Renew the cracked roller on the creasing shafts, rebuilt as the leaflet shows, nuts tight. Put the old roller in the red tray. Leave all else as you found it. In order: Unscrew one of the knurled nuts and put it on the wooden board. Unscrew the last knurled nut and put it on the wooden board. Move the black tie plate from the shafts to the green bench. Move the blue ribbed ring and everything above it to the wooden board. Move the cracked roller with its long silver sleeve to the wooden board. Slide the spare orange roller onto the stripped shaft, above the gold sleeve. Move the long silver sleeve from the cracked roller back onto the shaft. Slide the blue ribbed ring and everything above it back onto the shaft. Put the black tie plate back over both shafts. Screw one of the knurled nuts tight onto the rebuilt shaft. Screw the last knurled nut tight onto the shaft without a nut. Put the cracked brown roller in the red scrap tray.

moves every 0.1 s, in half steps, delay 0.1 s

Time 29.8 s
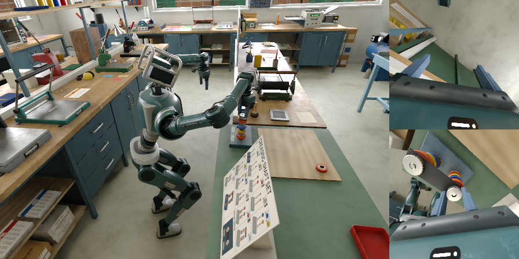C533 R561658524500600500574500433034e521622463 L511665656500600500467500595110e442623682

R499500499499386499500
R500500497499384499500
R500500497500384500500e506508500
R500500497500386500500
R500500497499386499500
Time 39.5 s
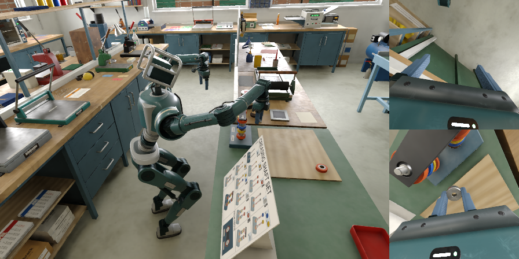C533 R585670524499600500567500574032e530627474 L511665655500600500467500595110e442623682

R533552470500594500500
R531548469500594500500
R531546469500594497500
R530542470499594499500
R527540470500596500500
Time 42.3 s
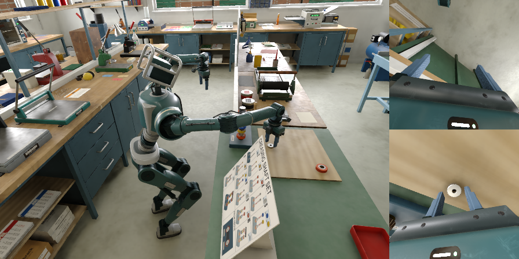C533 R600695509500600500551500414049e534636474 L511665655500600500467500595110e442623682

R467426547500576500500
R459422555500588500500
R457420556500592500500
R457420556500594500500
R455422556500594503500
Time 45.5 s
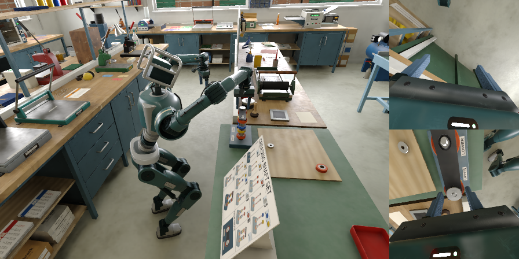C533 R565658548500600501401500510047e520605487 L511665655500600500467500595110e442623682

hold
hold
hold
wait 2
R500500500500454500500
R500500500499408499500
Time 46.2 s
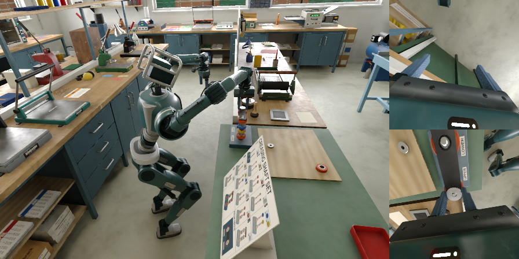C533 R565658548500600501400500508034e520605487 L511665655500600500467500595110e442623682

R500500500500386500500
R500500500500386500500e514518494
R500500500500384500500
R500500500499384499500
R500500500500384500500
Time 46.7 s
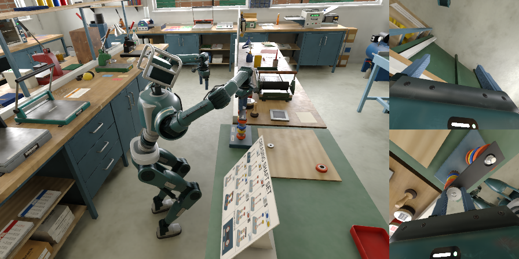C533 R565658548500600500441500419032e524610485 L511665655500600500467500595110e442623682

R499500499500384500500
R499500499500384500500e510516496
R499500499500384500500
R499500499500386500500
R499500499500386500500
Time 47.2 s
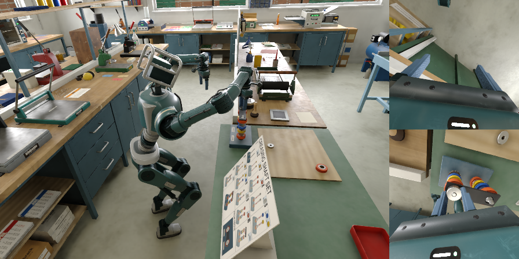C533 R565658548500600500541500409032e528615484 L511665656500600500467500595110e442623682

R499500499500386500500
R499500499500384500500e506514497
R499500499501384499500
R500500497501386499500
R500500497500386500500
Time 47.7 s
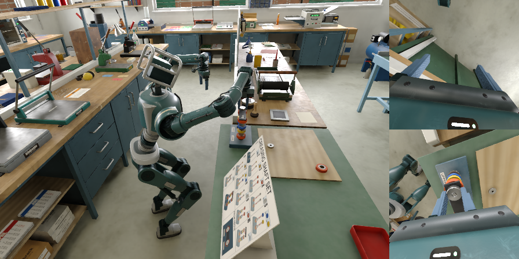C533 R565658548500600500599500490032e530620484 L511665656500600500467500595110e442623682

R500500497500386500500e507512499
R500500497500384500500
R500500497500384500500
R500500497500386500500e503510500
R500500497500386500500e496496499
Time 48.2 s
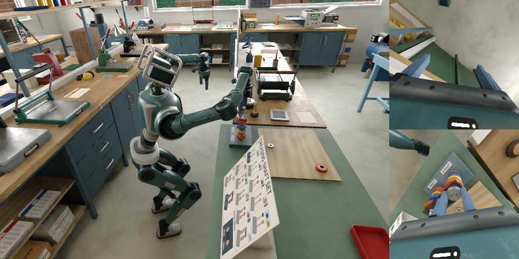C533 R565658548500600500559500581032e533624484 L511665656500600500467500595110e442623682

R501500499500384500500
R501500499501384499500e501502499
R501500499501386499500e497494497
R501500499500394500500
R501500499500432500500
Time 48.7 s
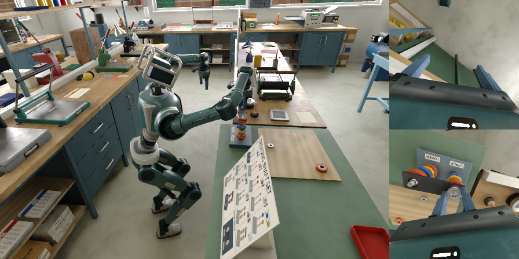C533 R565658548500600500461500592032e532624484 L511665656500600500468500595110e442623682

R501500499500474500500
hold
R500500500500500500500
R500500500500500500514
hold
hold
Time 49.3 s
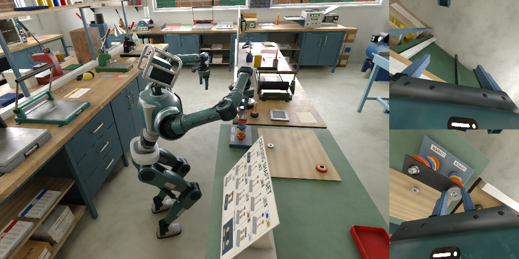C533 R565658548500600500442500582032e533625484 L511665655500600500467500595110e442623682

hold
R500500500500508500500
R500500500500546500500e494490497
R500500500500588500500
R500500500500608500500
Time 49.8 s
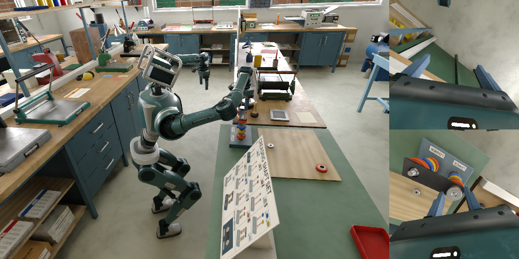C533 R565658548500600500454500589046e532624484 L511665655500600500467500595110e442623682

R500500500500612500500e490484499
R500500500500614500500
R500498500500614500500
R500500500500614500500e490482499
R500500500500612500500
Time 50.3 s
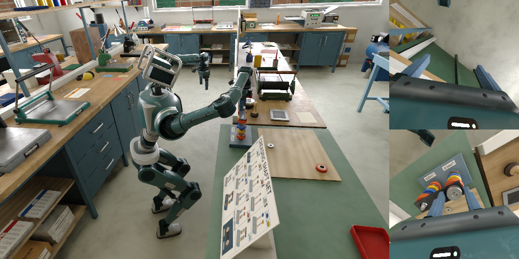C533 R565658548500600500550500586046e530620484 L511665655500600500467500595110e442623682

R500500500501612499500
R500500500500614500500e487482501
R500500500500614500500
R500500500500612500500
R500500500500612500500e489480503
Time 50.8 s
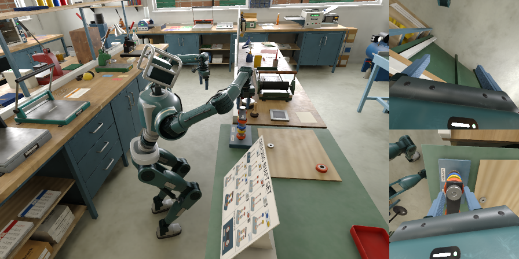C533 R565658548500600500600500501046e527615484 L511665655500600500467500595110e442623682

R500500500500614500500
R500498500500614500500
R500500500500612500500e484478507
R500500500500612500500
R499500501500614500500
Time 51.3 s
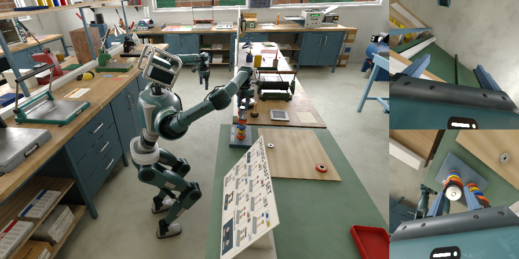C533 R565658548499600500553500415046e524610485 L511665655500600500467500595110e442623682

R500500500500614500500
R500500500500612500500
R500498500500612500500e494494503
R500500500500614500500e501504499
R501500499500614500500
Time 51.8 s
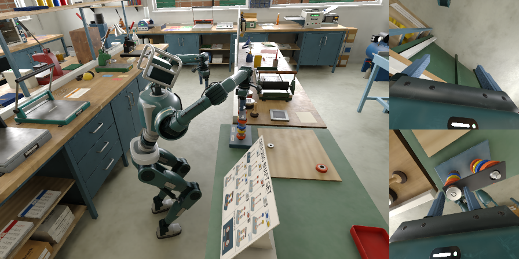C533 R564658548500600500455500411046e521606487 L511665655500600500467500595110e442623682

R500500500500606500500e501500499
R499500501500568500500
hold
hold
hold
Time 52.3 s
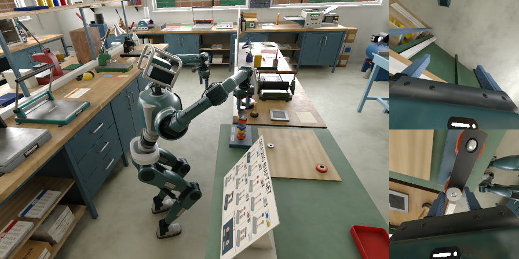C533 R565658548500600500407500463046e521606486 L511665655500600500467500595110e442623682

R500500500500500500476
hold
hold
hold
hold
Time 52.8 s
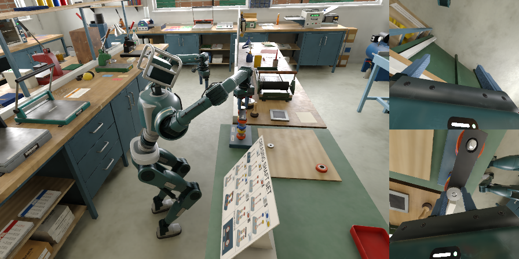C533 R565658548500600500407500463034e521606486 L511665655500600500467500595110e442623682

hold
R500500500500474500500
R500500500500430500500
R500498500500398500500
R500498500500386500500
R500498500500384500500
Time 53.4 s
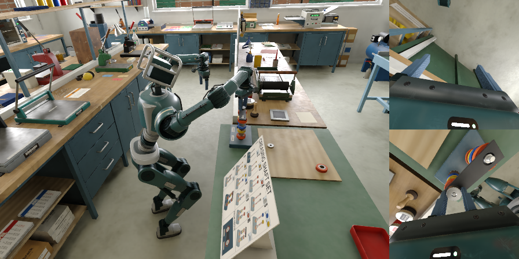C533 R565658548500600500439500421034e523609485 L511665655500600500467500595110e442623682

R499500499500386500500e511518494
R499500499500386500500
R499500499500384500500
R499500499500384500500
R499500499500386500500e508516497
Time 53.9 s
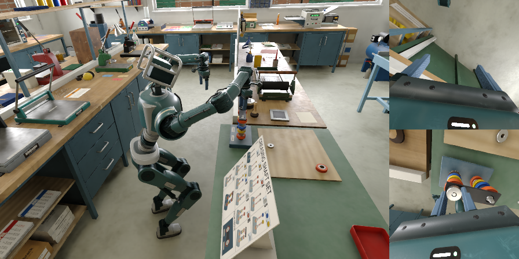C533 R565658548500600500538500408034e527615484 L511665656500600500467500595110e442623682

R499500499500386500500
R499500499500384500500
R499500499500384500500
R499500499500384500500e507512499
R500500497500386500500
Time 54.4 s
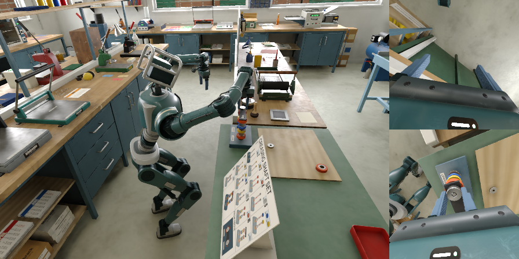C533 R565658548500600500599500487034e530620484 L511665656500600500467500595110e442623682

R500500497500386500500
R500500497500384500500
R500500497500384500500
R500500497500386500500e506510500
R500500497501386499500e499496499
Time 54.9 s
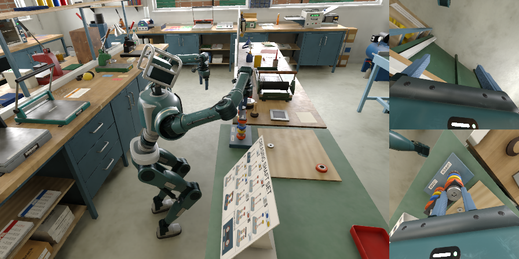C533 R565658548499600500561500579034e532624484 L511665656500600500467500595110e442623682

R501500499501384499500e496494499
R501500499500384497500
R501500499500384497500
R501500499500384500500
R501500499500410500500e504506501
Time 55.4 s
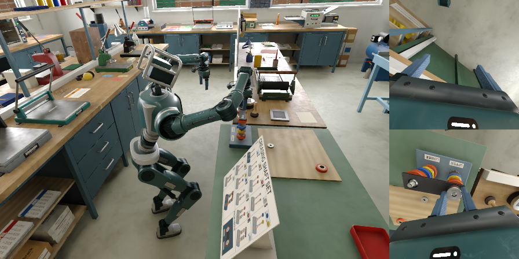C533 R565658548500600500462500592034e533625484 L511665656500600500467500595110e442623682

R500500500500456500500
R500500500500488500500
hold
hold
R500500500500500500512
hold
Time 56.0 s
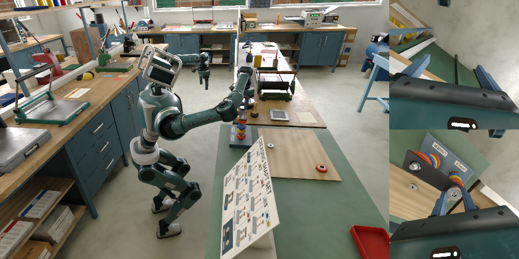C533 R565658548500600500436500577034e533626484 L511665655500600500467500595110e442623682

hold
hold
R500500500500526500500
R500500500500570500500e492484497
R500500500500602500500e484470496
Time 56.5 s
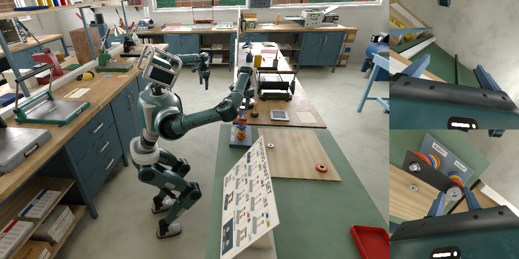C533 R565658548500600500441500581046e533626484 L511665655500600500467500595110e442623682

R500498500500612500500
R500498500500614500500
R500500500500616500500e489482500
R500500500501616501500
R500500500500616500500
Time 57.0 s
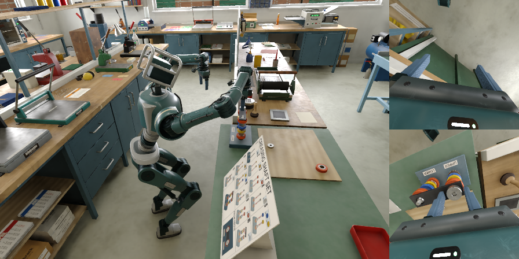C533 R565658548500600500535500594046e530620484 L511665655500600500467500595110e442623682

R500500500500614500500e489480500
R500500500500614500500
R500498500500614500500
R500500500500616500500e487480501
R500500500500616500500
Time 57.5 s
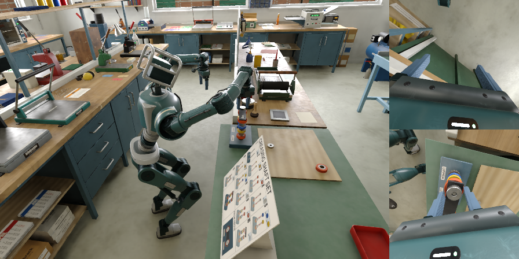C533 R565658548500600500599500517046e528616484 L511665655500600500467500595110e442623682

R500500500500614500500
R500500500500614500500
R500500500500614500500
R500500500500616500500
R500500500500616500500
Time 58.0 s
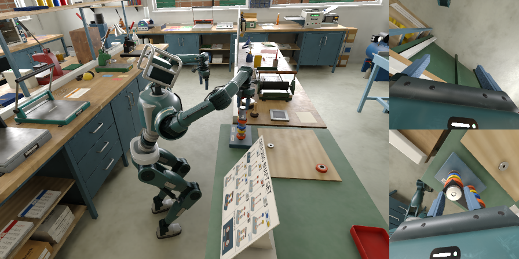C533 R565658548500600500564500423046e525611485 L511665655500600500467500595110e442623682

R500500500500614500500
R500500500500614500500
R500500500500614500500
R500500500500616500500e493492504
R500500500500616500500e500500500
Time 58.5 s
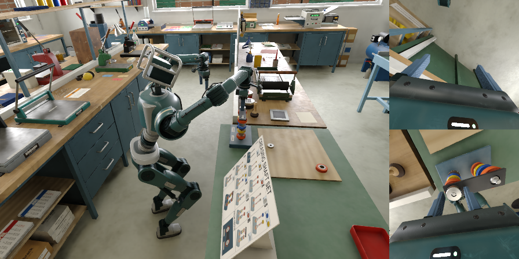C533 R565658548500600500466500406046e521606486 L511665655500600500467500595110e442623682

R500500500500614500500e501502499
R500500500500590500500
R500500500500546500500
hold
hold
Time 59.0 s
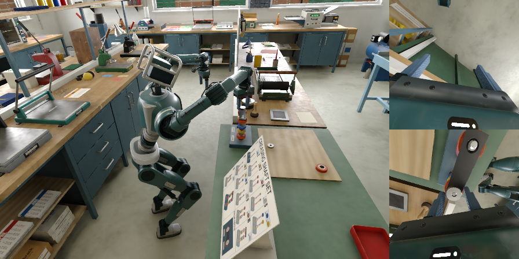C533 R565658548500600500408500462046e521606487 L511665655500600500467500595110e442623682

R500500500500500500476
hold
hold
hold
R500500500500492500500
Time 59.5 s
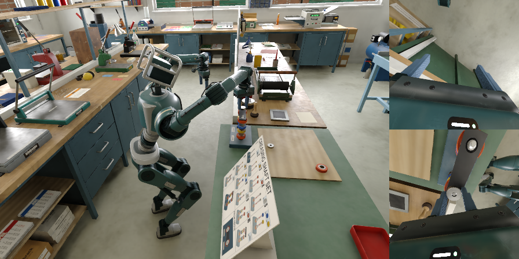C533 R565658548500600500407500462034e521606487 L511665655500600500467500595110e442623682

R500500500500452500500
R500500500500410500500
R500500500500390500500
R500500500500386500500
R500500500500384500500e511520494
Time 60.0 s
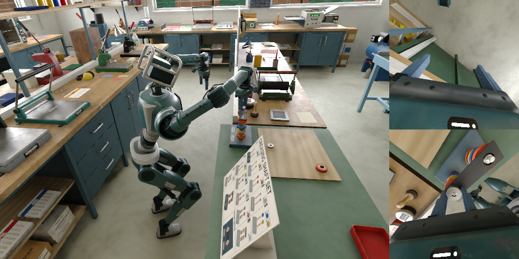C533 R565658548500600500439500420034e524609485 L511665655500600500467500595110e442623682

R499500499500384500500
R499500499500386500500
R499500499500386500500
R499500499500384500500e511516497
R499500499500384500500
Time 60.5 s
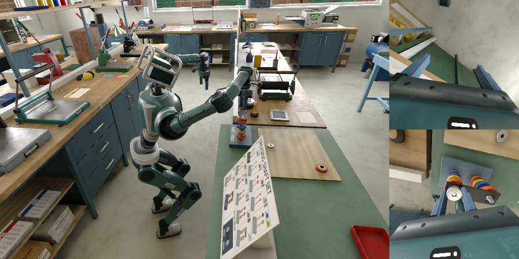C533 R565658548500600500538500408034e527615484 L511665656500600500467500595110e442623682

R499500499500384500500
R499500499500384500500
R499500499500386500500e507514499
R500500497500386500500
R500500497500384500500
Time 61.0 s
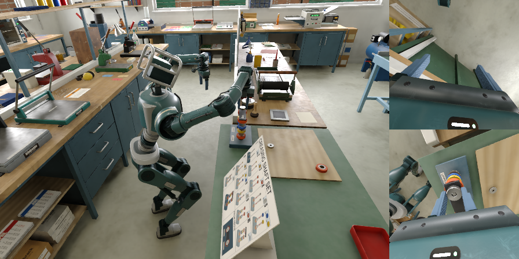C533 R565658548500600500599501487034e530619484 L511665656500600500467500595110e442623682

R500500497501384499500
R500500497501386499500e506512497
R500500497500386500500
R500500497499384499500
R501500499501384499500e499500496
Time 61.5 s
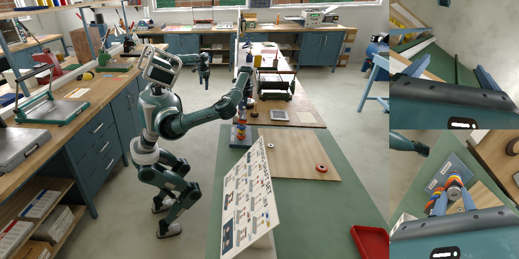C533 R565658548499600500561500579034e532623484 L511665656500600500467500595110e442623682

R501500499501384499500
R501500499500386500500e501504499
R501500499500386500500
R501500499500392500500
R501500499500430500500
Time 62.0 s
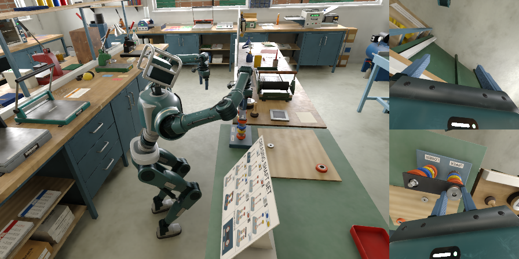C533 R565658548500600500462500592034e533625484 L511665655500600500467500595110e442623682

hold
R500500500500496500500
hold
R500500500500500500512
hold
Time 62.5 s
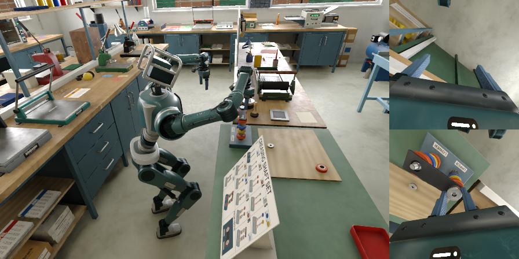C533 R565658548500600500435500576034e534627484 L511665655500600500467500595110e442623682

hold
R500500500
R500500500500508500500
R500500500500546500500e494490497
R500500500500590500500
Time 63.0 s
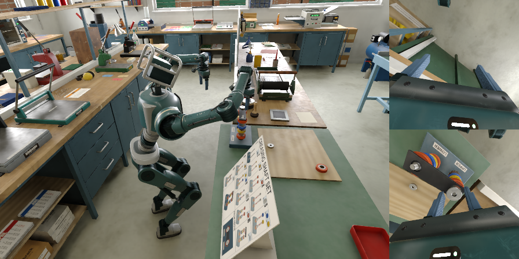C533 R565658548500600500437500577046e534626484 L511665655500600500467500595110e442623682

R500500500500610500500
R500500500500614500500e492484497
R500500500500616500500
R499498501500616500500
R500500500500614500500e490484499
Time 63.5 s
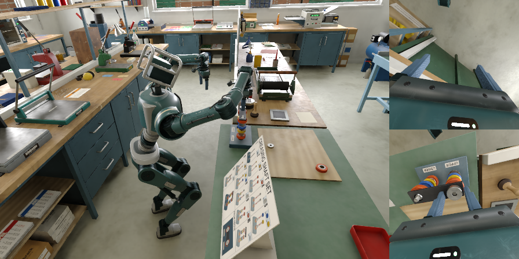C533 R565658548500600500525500597046e532622484 L511665655500600500467500595110e442623682

R500500500500614500500
R500500500500616500500
R500500500500616500500e489482500
R500500500500616500500
R500498500500614500500
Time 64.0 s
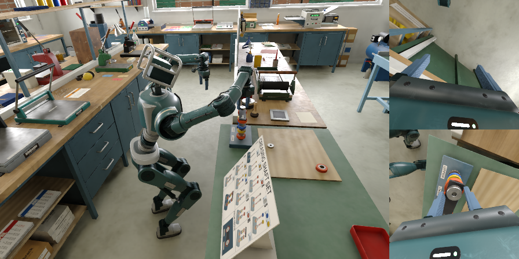C533 R565658548500600500596500527046e529618484 L511665655500600500467500595110e442623682

R500500500500614500500
R500500500500616500500e486478503
R500500500500616500500
R500498500500614500500
R500500500500614500500
